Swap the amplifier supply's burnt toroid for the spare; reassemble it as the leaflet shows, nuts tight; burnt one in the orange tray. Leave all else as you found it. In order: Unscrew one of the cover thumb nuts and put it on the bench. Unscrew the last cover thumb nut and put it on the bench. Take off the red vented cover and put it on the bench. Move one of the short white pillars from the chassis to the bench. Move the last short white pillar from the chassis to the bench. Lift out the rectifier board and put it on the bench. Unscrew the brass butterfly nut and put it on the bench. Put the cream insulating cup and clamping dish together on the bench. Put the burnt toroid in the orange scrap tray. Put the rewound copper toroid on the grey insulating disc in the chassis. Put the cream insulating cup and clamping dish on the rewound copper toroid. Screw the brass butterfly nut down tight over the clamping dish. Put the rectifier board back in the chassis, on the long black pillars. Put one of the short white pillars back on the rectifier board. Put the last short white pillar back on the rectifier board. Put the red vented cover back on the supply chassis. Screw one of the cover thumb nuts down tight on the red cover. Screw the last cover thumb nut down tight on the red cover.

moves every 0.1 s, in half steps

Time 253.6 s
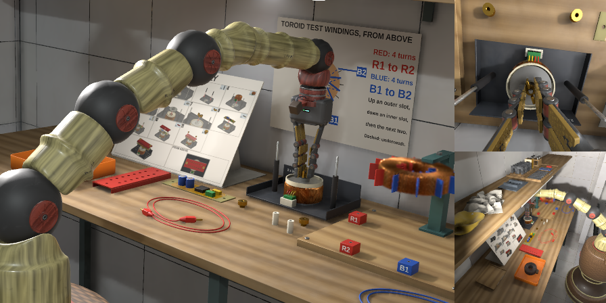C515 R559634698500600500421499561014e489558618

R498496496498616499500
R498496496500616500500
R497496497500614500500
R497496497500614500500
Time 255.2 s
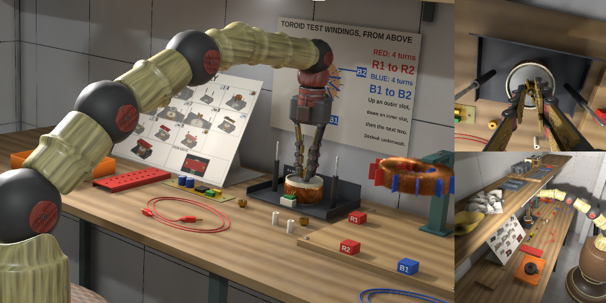C515 R558634698500600500589500454016e489558618

hold
hold
R498498496500500500500
hold
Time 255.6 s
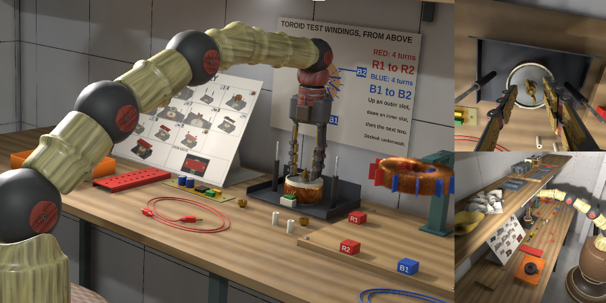C515 R558634698500600500587500450050e489558618

hold
hold
R498496496500454500500
R498496496500410500500
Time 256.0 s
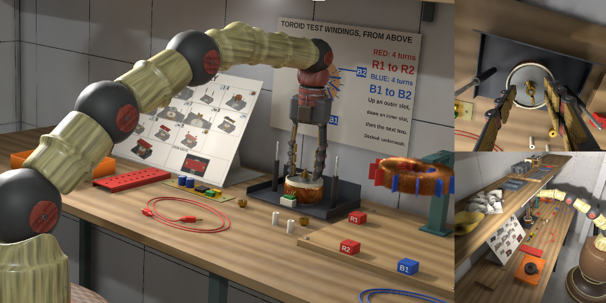C515 R558634698500600500595500469050e489558618

R498496496500386500500
R498498496502384501500
R500498497502384501500
R501496496500386500500
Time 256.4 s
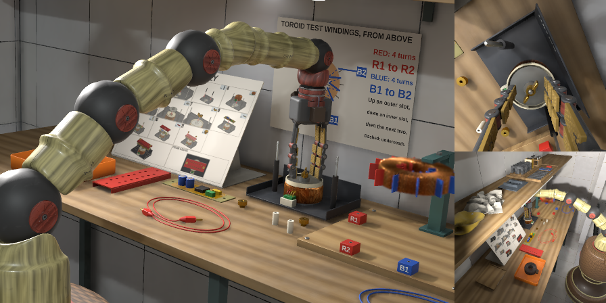C515 R558634698500600500588500548050e489558618

R500496497500386500500
R498496496500384500500
R498498496502384501500
R498496496502384501500
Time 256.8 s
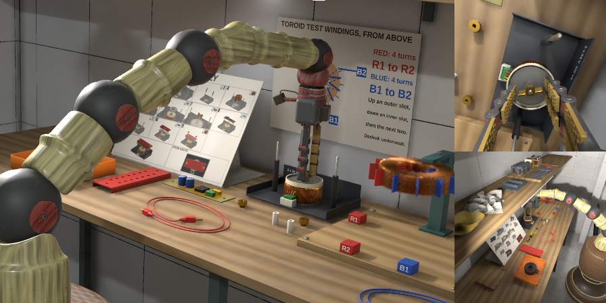C515 R558634698500600500525500597050e488558618

R501496496500386500500
R500496497500386500500
R500498497500384500500
R500498497500384500500
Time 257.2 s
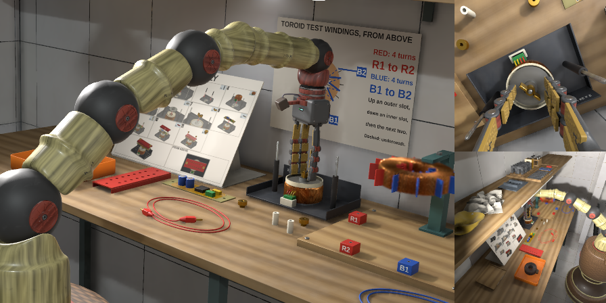C515 R558634698500600500446500584050e489558618

R500496497500386500500
R500496497500386500500
R500496497500384500500
R500498497502384501500
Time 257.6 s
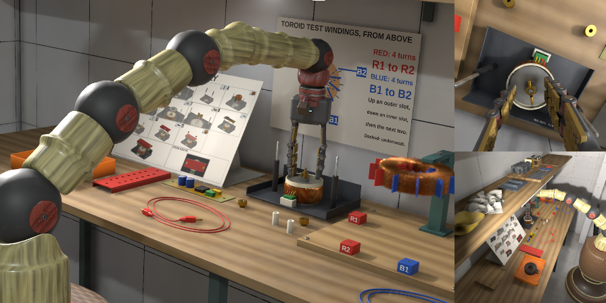C515 R559634698500600500402500519050e489558618

R498496499502384501500
R498498499500386500500
R497496497500386500500
R498498496500384500500
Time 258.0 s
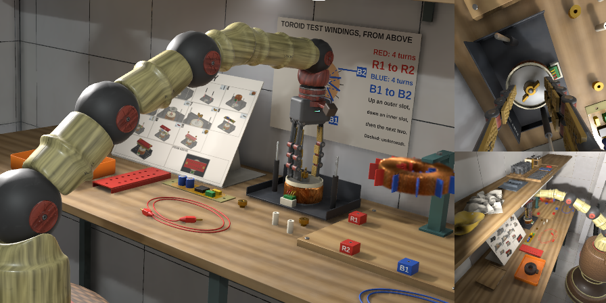C515 R558634698500600500419500441050e489559619

R498496496500384500500
R498496496500384500500
R497496497502386501500
R498496499502386501500
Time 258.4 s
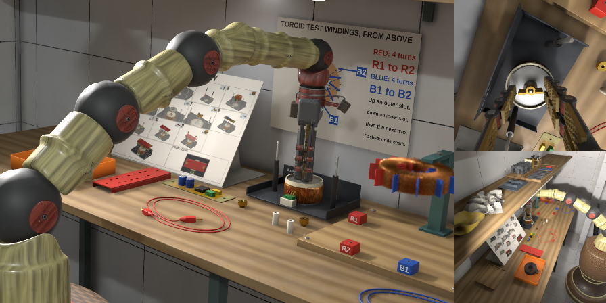C515 R558634698500600500478500403050e489559618

R500498497500386500500
R498498496500390500460
R497498497500414500460
R498496496502444501460
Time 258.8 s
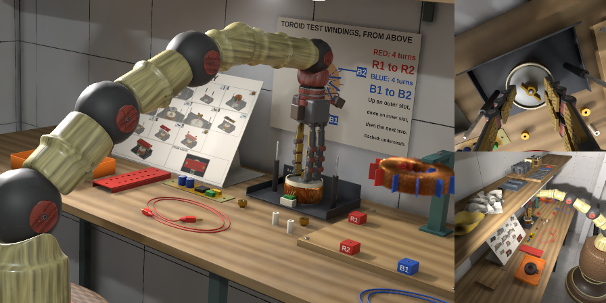C515 R558634698500600500553500415050e489559619

R498496496502472501500
hold
hold
R500496497501502498464
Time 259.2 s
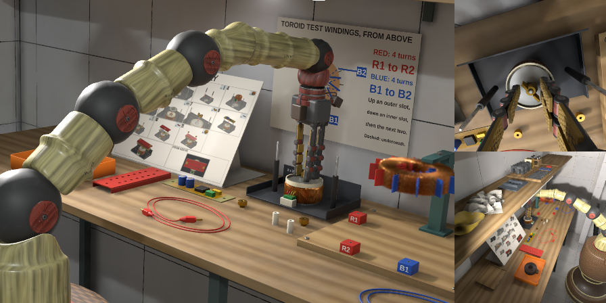C515 R558634698499600500559500420032e489558618

hold
R497496500500500500500
hold
hold
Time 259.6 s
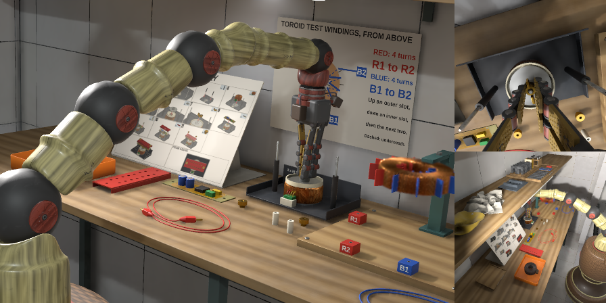C515 R558634698500600500559500420015e489559618

R500496497501546498500
R500496497501590498500
R500496497501612498500
R500496497500614500500
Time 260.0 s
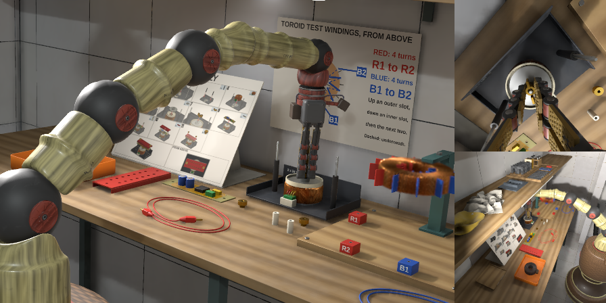C515 R558634698500600500504500400014e488558618

R500496497500614500500
R500496497500614500500
R500496497500614500500
R500496497500614500500
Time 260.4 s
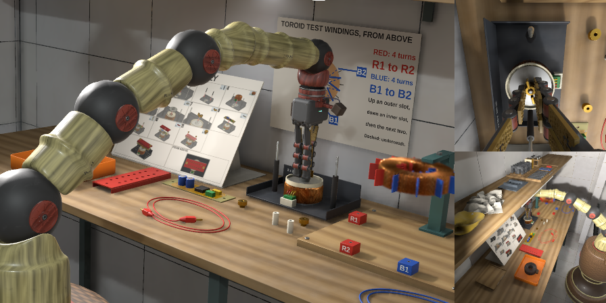C515 R558634698500600500438500422014e489558618

R500496497500612500500
R500496497500612500500
R500496497500614500500
R498496496500614500500
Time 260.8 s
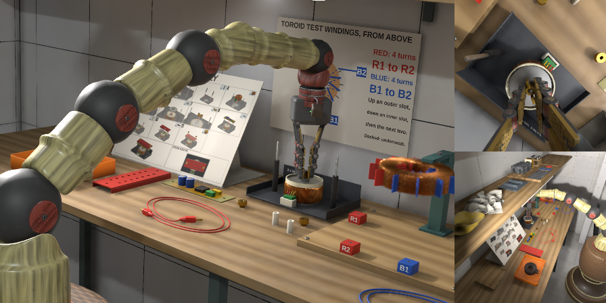C515 R558634698500600501400500500014e489558618

R498496496500614500500
R498496496500614500500
R498496496500614500500
R498496496500614500500
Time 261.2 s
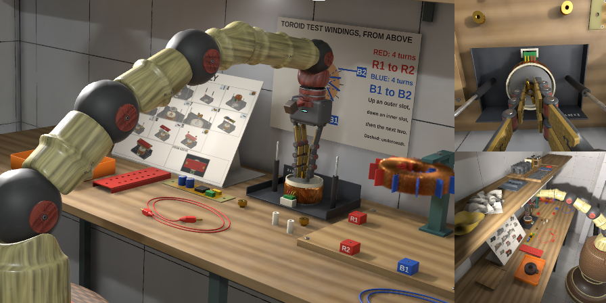C515 R558634698500600501431500572014e488558618

R498496496500614500500
R498496496500614500500
R497496497500614500500
R497496497500614500500
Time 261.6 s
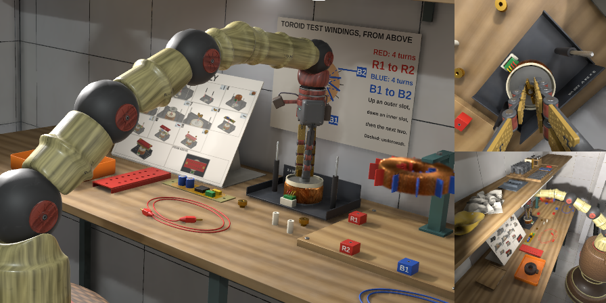C515 R558634698500600500504500600014e488558618

R497496497500614500500
R497496497500608500536
R497496497500584500500
R497496497500556500500
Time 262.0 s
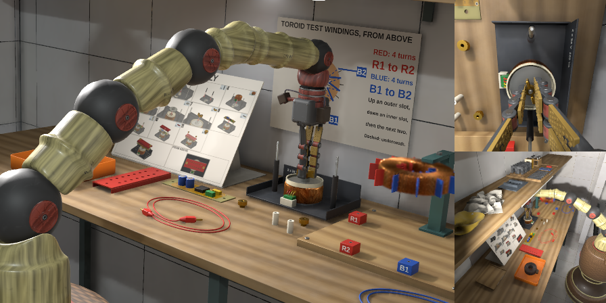C515 R558634698500600500565500576014e488558618

R498496499500528500500
hold
hold
R500496497500500500500
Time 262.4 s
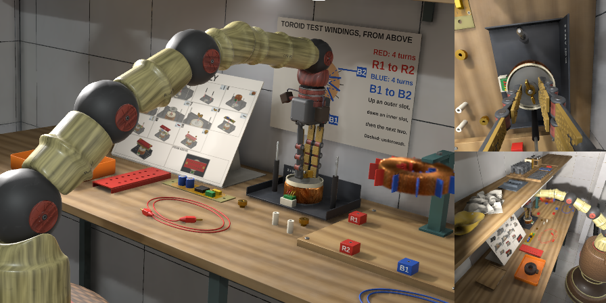C515 R558634698500600500571500571034e488558618

R498498496
hold
hold
hold
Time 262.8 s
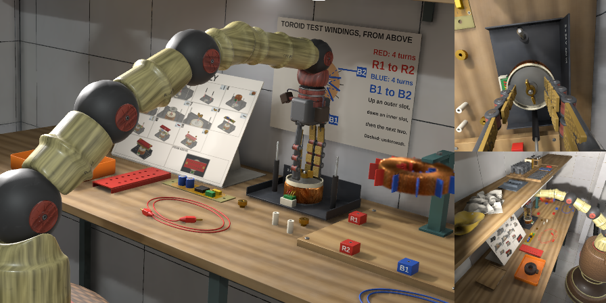C515 R558634698500600500571500571050e488558618

R500496497500458500500
R500496497500418500500
R500498497500398500500
R498498496500396500500
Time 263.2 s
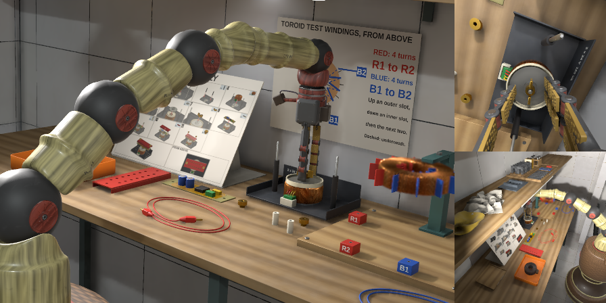C515 R558634698500600500524500597050e489558618

R498498496500396500500
R500496497500396500500
R500496497500396500500
R500496497500396500500
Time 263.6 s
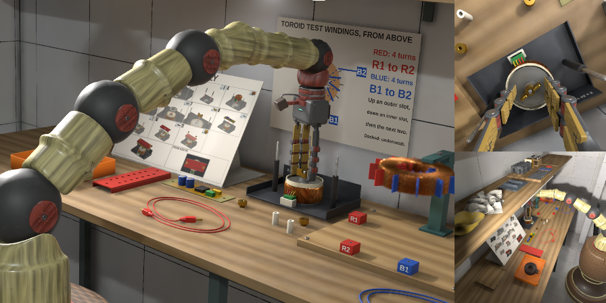C515 R558634698500600500452500588050e488558618

R500496497502396501500
R500496497502396501500
R500498497500396500500
R500498497500396500500
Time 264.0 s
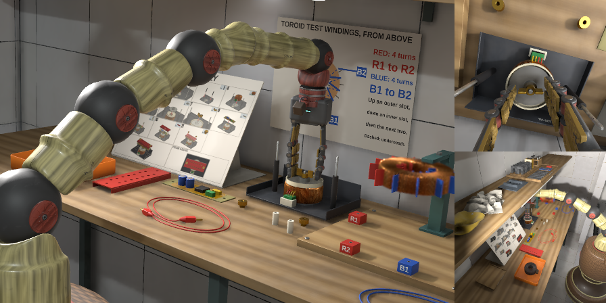C515 R558634698500600500405500532050e489558618

R500498497500396500500
R500496497500402500460
R498496496500422500460
R497496497500448500460
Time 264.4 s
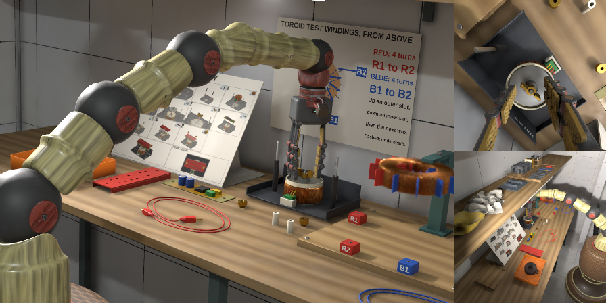C515 R558634698500600500404500471050e489559618

R497496497500474500500
hold
R500498497500498500462
hold
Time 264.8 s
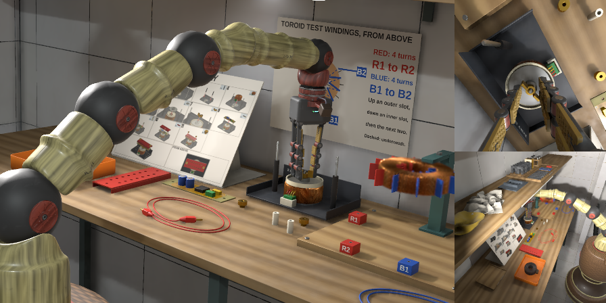C515 R558634698500600500407500464031e489559619

hold
hold
hold
R501496496501542498500
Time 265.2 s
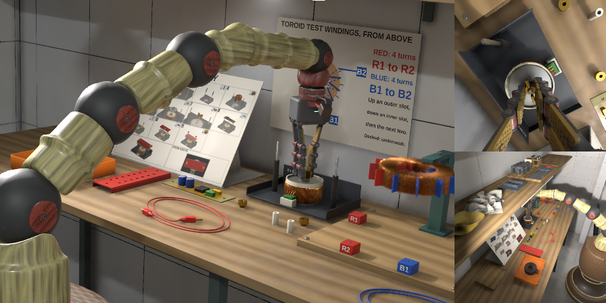C515 R558634698500600500407500464016e489559619

R501496496501584498500
R501496493500604500500
R499496494500604500500
R499496494500604500500
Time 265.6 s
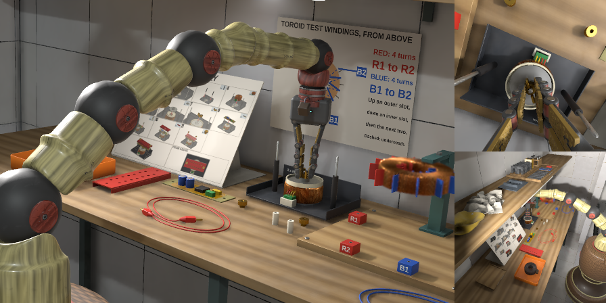C515 R558634698500600500407500536015e489558618

R498496493500604500500
R498496493500604500500
R497496495500606500500
R497496495500606500500
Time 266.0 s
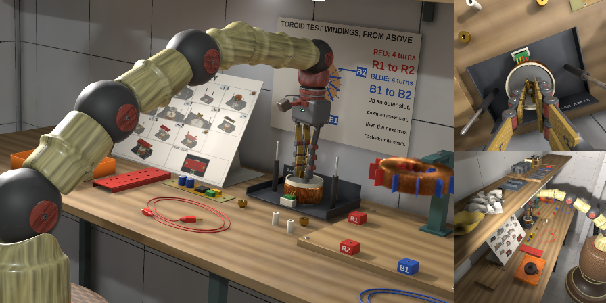C515 R559634698500600500455500589015e489558618

R497496495500604500500
R497496495500604500500
R495496496500604500500
R495496496500606500500
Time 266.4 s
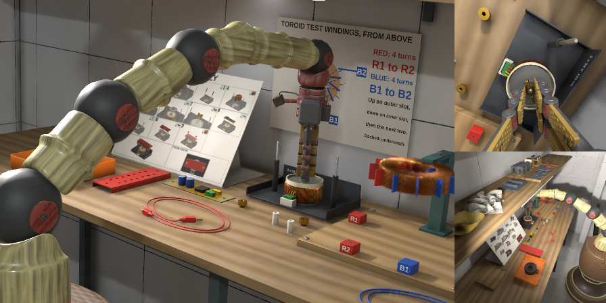C515 R559634698500600500526500597015e488558618

R497496497500602500500
R497496497500580500500
R497496497500554500500
R497496497500530500500
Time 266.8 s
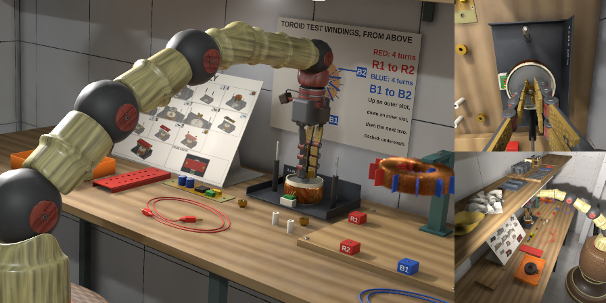C515 R558634698500600500568500573015e488558618

hold
R497496497500506500500
hold
R497496497500510500500
R497496497500532500500
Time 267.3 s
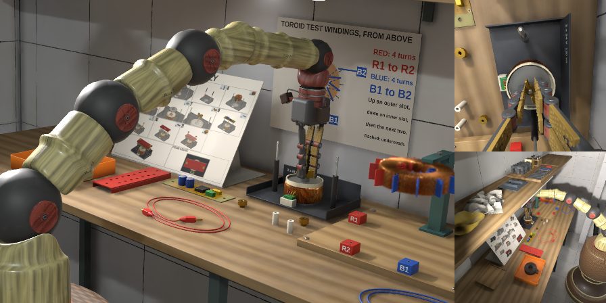C515 R558634698500600500570500571015e488558618

R497496497500552500500
R497496497500544500500
hold
hold
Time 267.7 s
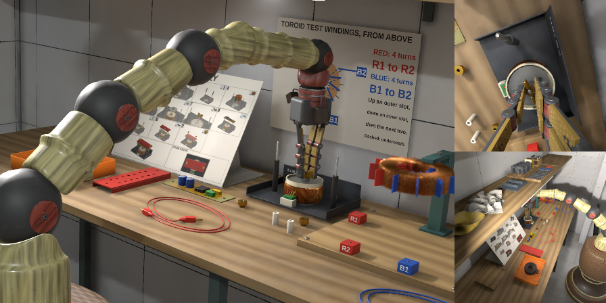C515 R558634698500600500585500553016e488558618

hold
R495496496500530500500
R495496496500552500500
R495498496500546500500
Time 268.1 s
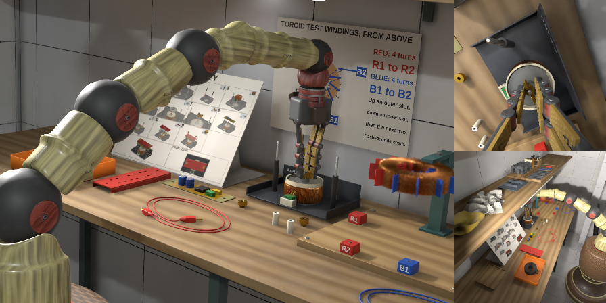C515 R559634698500600500592499539017e488558618

hold
hold
hold
R495498496499508502532
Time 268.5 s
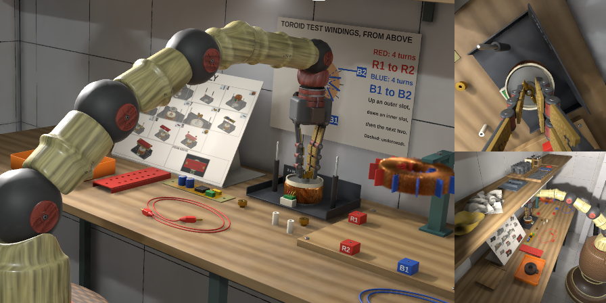C515 R559634698501600501595499532018e488557618

hold
hold
hold
hold
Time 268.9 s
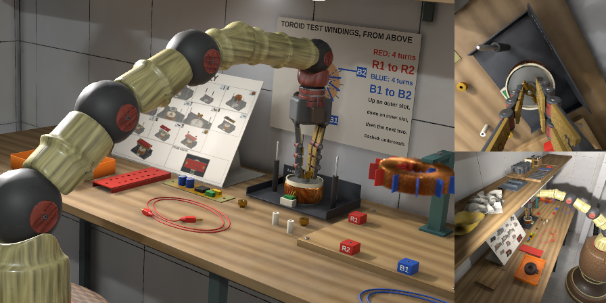C515 R558634698500600500595500531021e488558618

R497498495
hold
hold
hold
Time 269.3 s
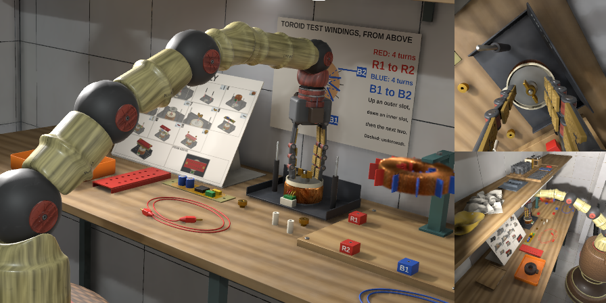C515 R558634698500600500596500529050e488558618

hold
R500488497
R500474497
R497454497500500500492
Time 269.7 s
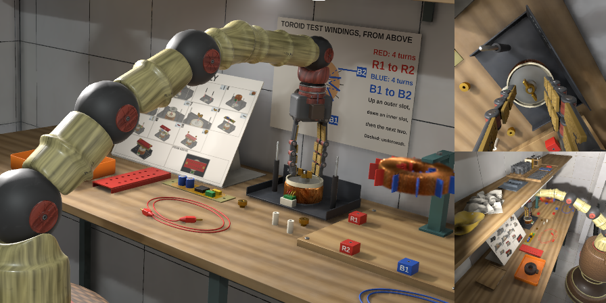C515 R558631698500600500596500529050e488558618

R495440496
R485446496500496500500
R468472495500492500500
R439502492500486500500
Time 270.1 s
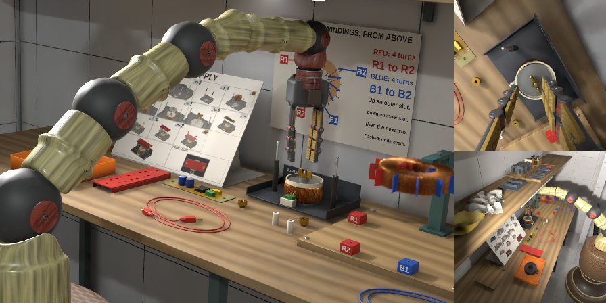C515 R554624697500600500595500533042e486554617

R411518493500480500500
R391524492500476500500
R381526492500472500500
R383528493500472500500
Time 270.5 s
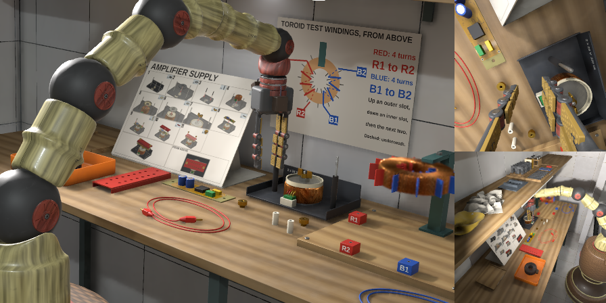C515 R532629696501600500587499549042e473540612

R383528493502472501500
R386530501500472503500
R386530514499470502500
R394532533499472502500
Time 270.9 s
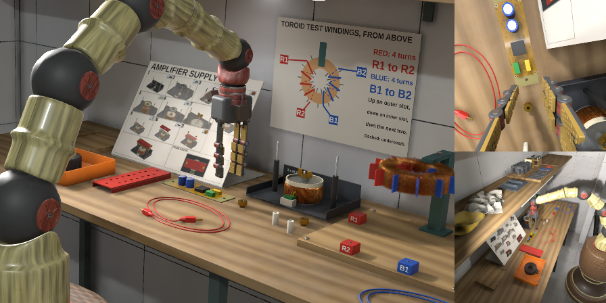C515 R508636698501600500575500566042e461533610

R406530547502472501500
R430524546502478501500
R456514536500484503500
R478506521500492503500
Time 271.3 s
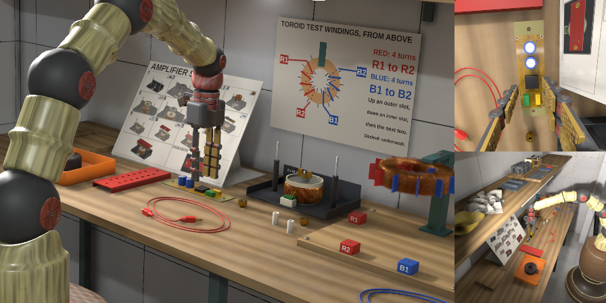C515 R495641708500600500565500576042e455536616

R494498508
hold
R500496497
hold
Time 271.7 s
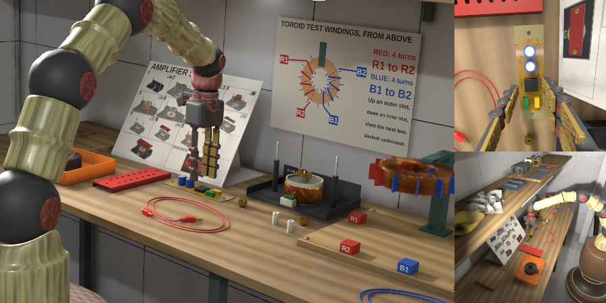C515 R495641708500600500565500576042e455536616

hold
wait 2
R501496498
hold
hold
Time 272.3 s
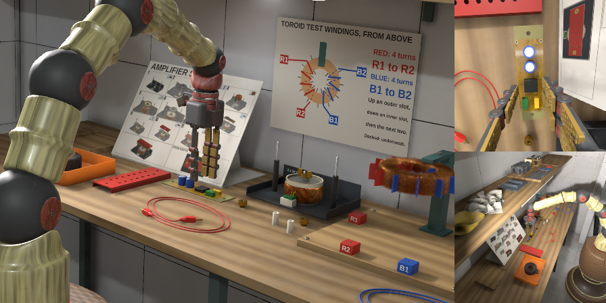C515 R495641708499600500565500576042e455537617

hold
R501506496
R503516497501498498500
R501528498
R501532498500500500476
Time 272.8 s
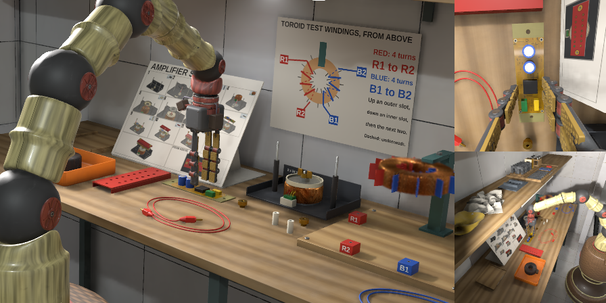C515 R495645708500600500564500576042e456538617

R500528497
R500516497
R500504497
hold
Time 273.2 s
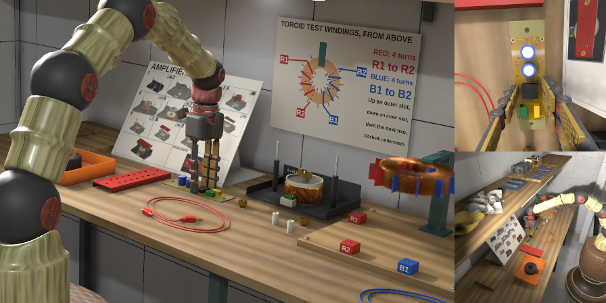C515 R495649709500600500565500576039e456539618

hold
R500500497
hold
hold
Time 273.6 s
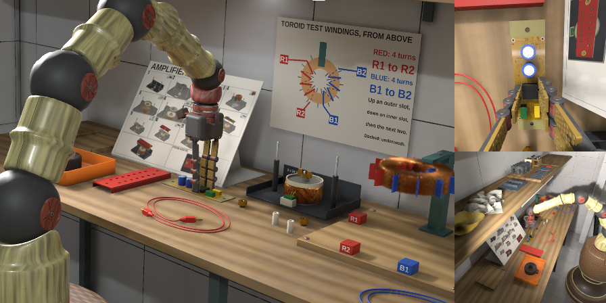C515 R495649708500600500565500576028e456539618

R500486497
R504472495
R516458487
R531452474
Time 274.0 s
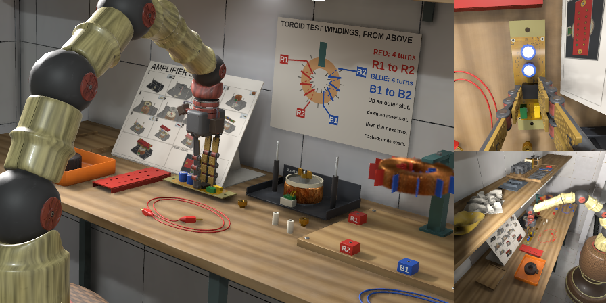C515 R496647708500600500565500576027e456538617

R552444460
R569436453
R581428457
R586426466
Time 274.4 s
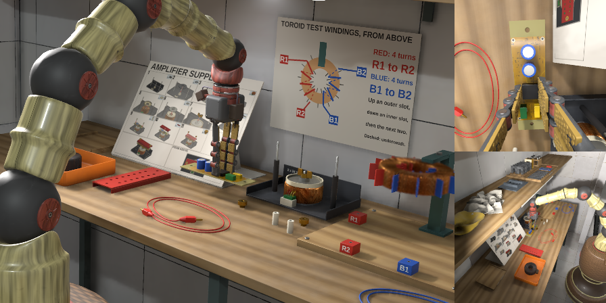C515 R509634700500600501565500576027e460533610

R592428481
R596432495
R599436505
R598444509
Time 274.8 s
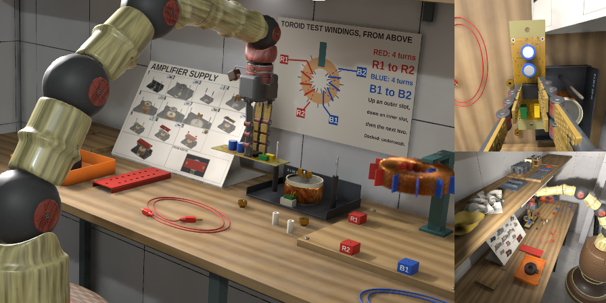C515 R529620698499600500565500576027e470537611

R584452511
R570462512501502498500
R561472510
R558482511
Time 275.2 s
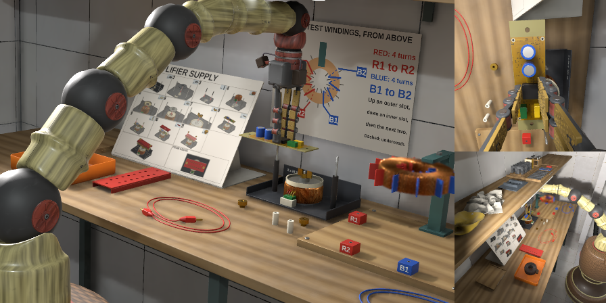C515 R544612701500600500565500576027e480548617

R548492510
R533496506
R517496501
R507494498
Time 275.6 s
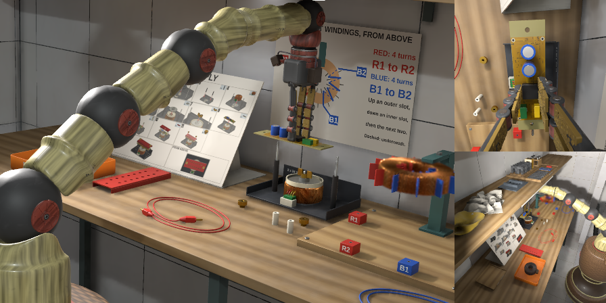C515 R552612703500600500565500576027e486558622

R501496496
hold
hold
hold
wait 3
